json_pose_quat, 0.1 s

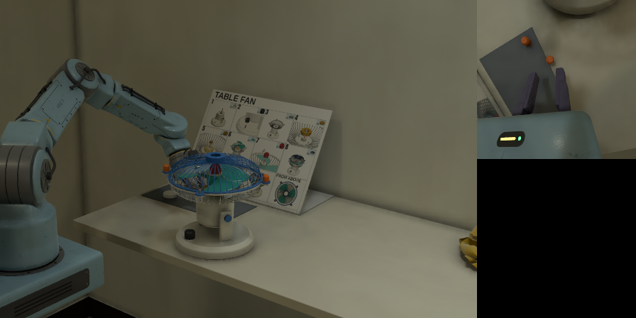R 643 38 55, -15 -56 -82, -97 25 0, 29. Camera -748 -1129 735, 77 56 -30, 60 -80 2
{"arm": {"position": [0.643, 0.038, 0.055], "rotation": [0.241, 0.584, -0.753, 0.185], "gripper": 0.029}}

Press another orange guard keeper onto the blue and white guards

{"arm": {"rotation": [0.240, 0.584, -0.753, 0.184]}}
